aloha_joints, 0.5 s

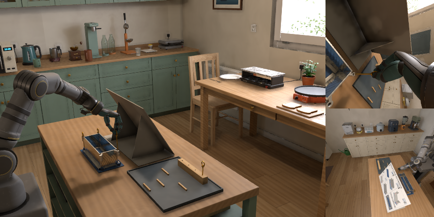R joints -13 29 28 94 -71 58 67, 535 183 166, 8 -41 -91, 100 1 8, 0, tips 13 30 105, 17 42 105, 4 43 106. Torso joints 577. Base. Camera 66 -1125 716, 45 84 -31, 87 -48 -4
[-0.220, 0.503, 0.495, 1.633, -1.235, 1.013, 1.173, 0.00, 0.013, 0.030, 0.105, 0.017, 0.042, 0.105, 0.004, 0.043, 0.106, 0.577, 0.000, 0.000, 0.000]

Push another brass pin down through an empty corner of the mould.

[-0.234, 0.533, 0.476, 1.658, -1.278, 0.984, 1.227, 0.00, 0.015, 0.036, 0.103, 0.017, 0.042, 0.105, 0.004, 0.041, 0.105, 0.577, 0.000, 0.000, 0.000]
